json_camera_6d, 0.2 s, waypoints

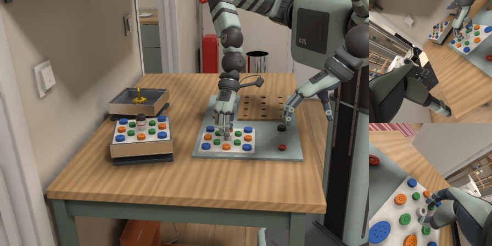R 130 19 1209, 6 91 41, -40 40 -82, 33, tips 12 17 105, 20 62 105, 5 62 105, -8 34 55. L 285 -12 932, 5 91 40, 100 -3 -6, 81, tips 13 10 103, 18 -89 104, 3 -89 105, -11 -90 102. Base. Camera 563, -5 -91 -40
{"right": {"position": [0.130, 0.019, 1.209], "rotation": [0.914, 0.115, -0.390, -0.402, 0.398, -0.824], "gripper": 0.033, "thumb": [0.012, 0.017, 0.105], "index": [0.020, 0.062, 0.105], "middle": [0.005, 0.062, 0.105], "ring": [-0.008, 0.034, 0.055]}, "left": {"position": [0.285, -0.012, 0.932], "rotation": [0.040, -0.405, 0.914, 0.998, -0.029, -0.056], "gripper": 0.081, "thumb": [0.013, 0.010, 0.103], "index": [0.018, -0.089, 0.104], "middle": [0.003, -0.089, 0.105], "ring": [-0.011, -0.090, 0.102]}, "base": [0.000, 0.000, 0.000]}

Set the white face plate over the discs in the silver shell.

{"right": {"position": [0.129, 0.019, 1.210], "rotation": [0.913, 0.115, -0.390, -0.402, 0.398, -0.824], "gripper": 0.032, "thumb": [0.012, 0.017, 0.104], "index": [0.020, 0.062, 0.105], "middle": [0.005, 0.062, 0.105], "ring": [-0.008, 0.034, 0.055]}, "left": {"position": [0.285, -0.012, 0.932], "rotation": [0.040, -0.405, 0.914, 0.998, -0.029, -0.056], "gripper": 0.081, "thumb": [0.013, 0.010, 0.103], "index": [0.018, -0.089, 0.104], "middle": [0.003, -0.089, 0.105], "ring": [-0.011, -0.090, 0.102]}, "base": [0.000, 0.000, 0.000]}
